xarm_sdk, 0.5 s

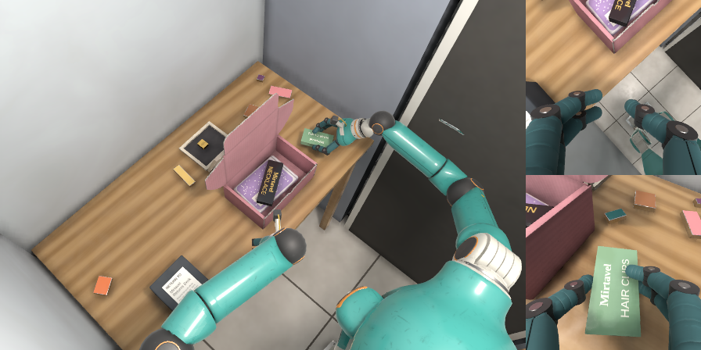R 585 -407 855, 64 32 -70, 55 -82 13, 42, tips 0 -31 145, 12 22 145, -12 35 147. L 407 -2 987, 28 -17 -95, -67 -74 -7, 26, tips 0 22 145, 12 -21 146, -12 -21 146. Base. Camera 199 283 2023, 31 -35 -88, -71 -70 3
right.set_servo_cartesian([584.8, -407.3, 854.9, 169.4, -44.7, 41.5])
right.set_gripper_position(285)
right.move_thumb(0.0, -31.1, 145.2)
right.move_index(11.5, 22.1, 145.0)
right.move_middle(-11.5, 34.5, 147.2)
left.set_servo_cartesian([406.9, -2.3, 987.0, -175.7, -18.5, -43.7])
left.set_gripper_position(175)
left.move_thumb(0.0, 22.1, 145.5)
left.move_index(11.5, -21.0, 146.3)
left.move_middle(-11.5, -21.0, 146.4)
base.move(0.0, 0.0, 0.0)

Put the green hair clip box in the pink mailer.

right.set_servo_cartesian([591.8, -342.7, 929.4, 169.3, -44.7, 29.1])
right.set_gripper_position(196)
right.move_thumb(0.0, -25.4, 144.4)
right.move_index(11.5, 24.8, 146.1)
right.move_middle(-11.5, 22.5, 145.1)
left.set_servo_cartesian([406.9, -2.1, 986.9, -175.7, -18.5, -43.7])
left.set_gripper_position(179)
left.move_thumb(0.0, 23.0, 145.5)
left.move_index(11.5, -20.6, 146.1)
left.move_middle(-11.5, -21.4, 146.5)
base.move(0.1, 0.0, 0.0)
